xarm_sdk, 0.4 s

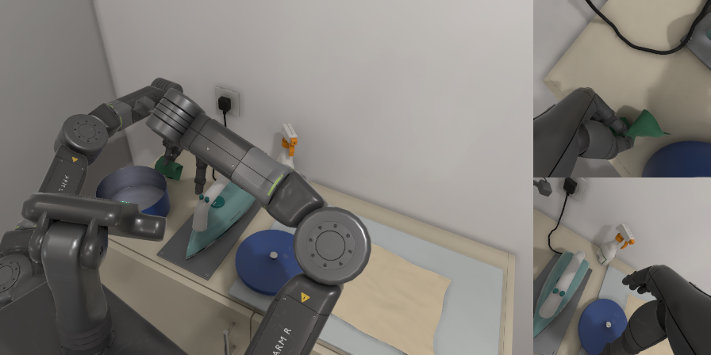R 430 82 298, 0 0 -100, 100 0 0, 96, tips 15 -12 123, 21 106 124, 4 106 125, -13 107 122, -28 104 102. L 583 430 45, -64 -2 -77, -77 -3 64, 0, tips 14 -38 126, 17 -51 125, 6 -45 64, -10 -43 57, -22 -42 52. Camera -12 -327 836, 62 41 -68, 58 -81 4
right.set_servo_cartesian([429.7, 81.7, 297.6, -179.9, 0.1, 89.9])
right.set_gripper_position(850)
right.move_thumb(14.9, -12.0, 123.1)
right.move_index(21.1, 105.6, 124.2)
right.move_middle(3.9, 106.3, 125.3)
right.move_ring(-12.6, 106.7, 121.6)
right.move_little(-28.2, 104.3, 102.2)
left.set_servo_cartesian([582.9, 429.5, 45.2, 140.1, 0.0, -88.1])
left.set_gripper_position(0)
left.move_thumb(14.4, -37.7, 125.8)
left.move_index(16.6, -51.4, 125.5)
left.move_middle(6.2, -44.8, 63.5)
left.move_ring(-10.0, -42.9, 56.7)
left.move_little(-21.7, -41.8, 51.6)

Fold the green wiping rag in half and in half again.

right.set_servo_cartesian([429.9, 81.6, 297.6, -179.9, 0.1, 89.9])
left.set_servo_cartesian([604.0, 430.2, 24.0, 144.2, 0.0, -88.1])
left.move_thumb(16.0, -51.7, 121.6)
left.move_index(18.4, -40.0, 121.5)
left.move_middle(6.2, -44.6, 63.5)
left.move_ring(-10.2, -42.7, 56.3)
left.move_little(-21.1, -41.2, 51.2)
